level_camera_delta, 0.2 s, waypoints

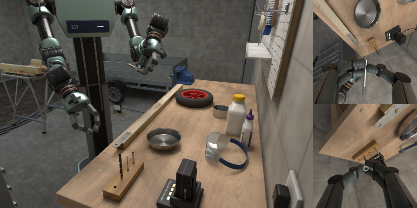R -228 357 633, 57 69 -44, 79 -30 53, 1, tips 0 -11 145, 12 8 146, -12 6 147. L -48 204 815, -25 81 -53, 60 -30 -74, 0, tips 0 11 129, 12 -7 130, -12 -7 130. Camera 1390, 0 38 92, 100 0 0

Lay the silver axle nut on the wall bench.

R500508501500500500499t500506498i500494498m500496499 L500508500500500500501t500486490i500512491m500512492
